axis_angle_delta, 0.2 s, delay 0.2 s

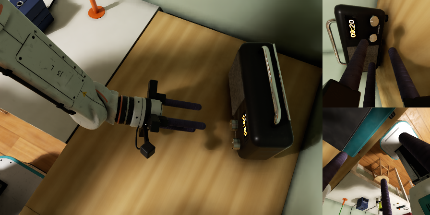R 432 52 1119, 0 0 -100, 0 -100 0, 116. L 686 583 925, 86 40 -32, -14 -41 -90, 50. Camera 727 366 1463, -22 36 -91, 89 46 -4

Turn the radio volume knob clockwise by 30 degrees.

right position: 0.0 0.0 0.0; rotation: 0.88 -0.42 -0.23 0.1
left position: 0.8 0.3 -0.6; rotation: 0.63 -0.63 -0.46 8.1
